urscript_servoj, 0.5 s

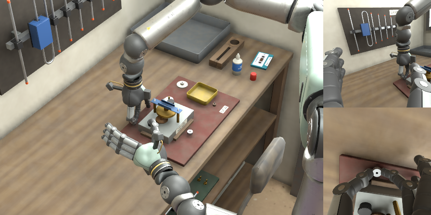R joints 98 18 -127 70 -60 18 -120, 632 -182 31, 1 -1 -100, -10 -100 1, 11, tips 0 -16 145, 23 77 145, 0 13 146, -23 78 145. L joints 0 9 5 114 -49 0 100, 577 72 224, 66 -74 14, -70 -67 -24, 126, tips 0 76 145, 23 -74 147, 0 -74 147, -23 -74 147. Torso joints 680. Base. Camera 278 1133 1249, 15 -74 -65, -98 -19 -1
servoj([1.7158, 0.3139, -2.2161, 1.2294, -1.0453, 0.3073, -2.0901]) # right
rq_move(232) # right
set_thumb([0.000, -0.016, 0.145]) # right
set_index([0.023, 0.077, 0.145]) # right
set_middle([0.000, 0.013, 0.146]) # right
set_ring([-0.023, 0.078, 0.145]) # right
servoj([-0.0025, 0.1557, 0.0868, 1.9925, -0.8636, -0.0052, 1.7537]) # left
rq_move(0) # left
set_thumb([0.000, 0.076, 0.145]) # left
set_index([0.023, -0.074, 0.147]) # left
set_middle([0.000, -0.074, 0.147]) # left
set_ring([-0.023, -0.074, 0.147]) # left
set_torso([0.680])
set_base([0.000, 0.000, 0.0000])

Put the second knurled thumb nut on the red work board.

servoj([1.7130, 0.3140, -2.2167, 1.2298, -1.0420, 0.3051, -2.0909]) # right
rq_move(227) # right
set_thumb([0.000, -0.017, 0.145]) # right
set_index([0.023, 0.078, 0.145]) # right
set_middle([0.000, 0.014, 0.146]) # right
set_ring([-0.023, 0.077, 0.145]) # right
servoj([-0.0014, 0.1558, 0.0864, 1.9915, -0.8636, -0.0054, 1.7538]) # left
set_base([0.000, 0.000, 0.0001])
